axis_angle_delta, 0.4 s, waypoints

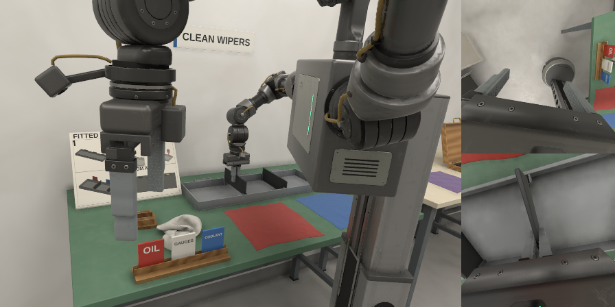R 276 -541 72, -1 1 -100, 88 47 0, 6. L 407 452 419, 0 0 -100, 0 -100 0, 110. Base. Camera 311 787 583, -1 -96 -28, -100 -1 6

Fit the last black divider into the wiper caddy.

right position: 0.0 0.0 -2.0; rotation: -0.64 -0.75 -0.19 0.4; gripper: 0.0
left position: 0.1 -0.1 0.0
base: 0.0 0.0 0.0
